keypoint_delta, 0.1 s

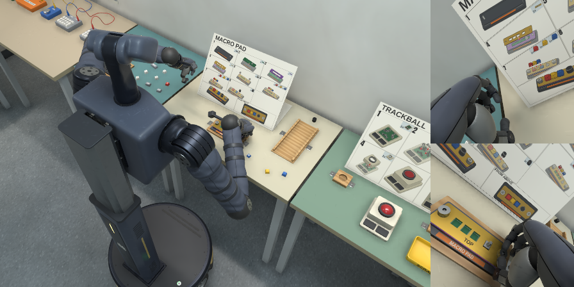R 97 1218 999, -1 100 0, 57 1 82, 4, tips 17 33 106, 18 60 106, 6 43 70, -9 40 62, -21 39 56. L -128 1123 1275, 0 100 0, -47 1 -88, 17, tips 17 -24 106, 17 -70 108, 6 -43 74, -10 -40 66, -21 -39 59. Base. Camera 1236, -1 78 62, 100 1 0

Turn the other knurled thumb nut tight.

R499499500498500510505500489t502516492i503486493m500500497r499500497l501500499 L500500500t500500500i500499500m500500500r500500500l500500500 B500500500
